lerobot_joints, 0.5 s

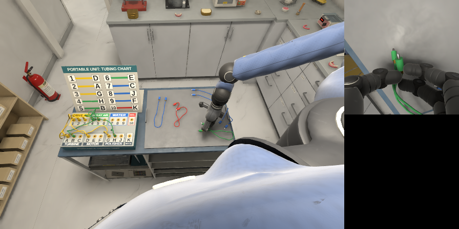R joints 79 72 -121 125 -53 -17 -165, 422 -404 63, -7 12 -99, 50 -86 -14, 0, tips 0 -11 158, 15 12 159, -15 4 159. Torso joints 918. Base. Head -25 58. Camera 118 -39 899, 47 -22 -85, -43 -90 0
{"j1.pos": 79.4, "j2.pos": 72.0, "j3.pos": -121.4, "j4.pos": 124.6, "j5.pos": -53.5, "j6.pos": -17.4, "j7.pos": -165.2, "grip.pos": 0, "thumb_x.pos": 0.0, "thumb_y.pos": -10.7, "thumb_z.pos": 158.3, "index_x.pos": 15.2, "index_y.pos": 11.7, "index_z.pos": 158.7, "middle_x.pos": -15.2, "middle_y.pos": 4.3, "middle_z.pos": 159.4, "t1.pos": 918.2, "forward.pos": 0.0, "left.pos": 0.0, "turn_left.pos": 0.0, "pan.pos": -25.3, "tilt.pos": 58.3}

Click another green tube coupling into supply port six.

{"j1.pos": 89.8, "j2.pos": 83.5, "j3.pos": -113.9, "j4.pos": 134.1, "j5.pos": -62.1, "j6.pos": -7.0, "j7.pos": -149.8, "grip.pos": 0, "thumb_x.pos": 0.0, "thumb_y.pos": -1.3, "thumb_z.pos": 152.5, "index_x.pos": 15.2, "index_y.pos": 4.7, "index_z.pos": 155.9, "middle_x.pos": -15.2, "middle_y.pos": -2.7, "middle_z.pos": 155.5, "t1.pos": 919.7, "forward.pos": 0.0, "left.pos": 0.0, "turn_left.pos": 0.0, "pan.pos": -25.2, "tilt.pos": 58.2}
